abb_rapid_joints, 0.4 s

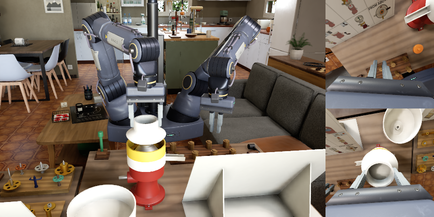R joints -22 36 4 71 -21 82 33, 517 -74 274, 0 0 -100, -7 -100 0, 74. L joints 21 27 44 100 -40 72 7, 442 179 202, 0 0 -100, -50 -86 0, 14. Torso joints 468. Base. Camera 1280 -121 614, -93 12 -36, 13 99 0
T_ROB_R: MoveAbsJ [-21.6,36.3,4.0,70.8,-20.8,82.4,33.2], vmax, fine, tool0;
T_ROB_R: g_MoveTo 73.8;
T_ROB_L: MoveAbsJ [21.4,27.2,44.0,100.5,-39.5,72.4,7.1], vmax, fine, tool0;
T_ROB_L: g_MoveTo 13.9;
Set_torso [467.8];
Set_base [0.0,0.0,0.0];

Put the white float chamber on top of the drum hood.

T_ROB_R: MoveAbsJ [-20.9,36.7,3.8,73.2,-21.0,79.5,33.4], vmax, fine, tool0;
T_ROB_R: g_MoveTo 63.9;
Set_base [0.2,0.1,0.0];
